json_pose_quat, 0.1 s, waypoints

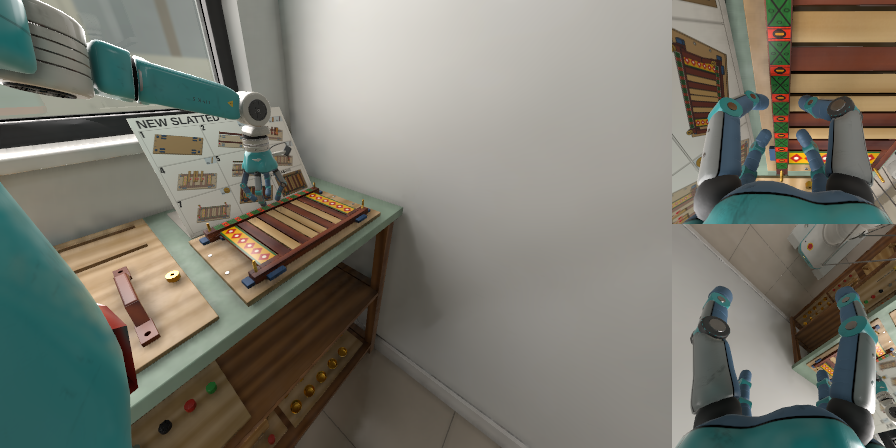R 445 -61 394, 0 0 -100, 0 100 0, 126, tips 0 -73 123, 72 0 123, 0 72 123, -72 0 123. L 430 574 71, -1 1 -100, 71 -70 -1, 47, tips 0 30 123, 31 0 123, 0 -31 123, -30 0 123. Base. Head 42 32. Camera 143 60 331, 63 57 -53, 67 -74 0
{"right": {"position": [0.445, -0.061, 0.394], "rotation": [0.001, 0.000, -1.000, 0.000], "gripper": 0.126, "thumb": [0.000, -0.073, 0.123], "index": [0.072, 0.000, 0.123], "middle": [0.000, 0.072, 0.123], "ring": [-0.072, 0.000, 0.123]}, "left": {"position": [0.430, 0.574, 0.071], "rotation": [0.004, -0.923, -0.385, 0.001], "gripper": 0.047, "thumb": [0.000, 0.030, 0.123], "index": [0.031, 0.000, 0.123], "middle": [0.000, -0.031, 0.123], "ring": [-0.030, 0.000, 0.123]}, "base": [0.000, 0.000, 0.000], "head": [0.731, 0.556]}

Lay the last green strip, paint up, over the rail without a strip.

{"right": {"rotation": [0.000, 0.000, -1.000, 0.000]}, "left": {"position": [0.336, 0.543, 0.091], "rotation": [0.002, -0.923, -0.384, 0.004], "thumb": [0.000, 0.031, 0.123], "index": [0.031, 0.000, 0.124], "ring": [-0.031, 0.000, 0.124]}, "head": [0.715, 0.551]}
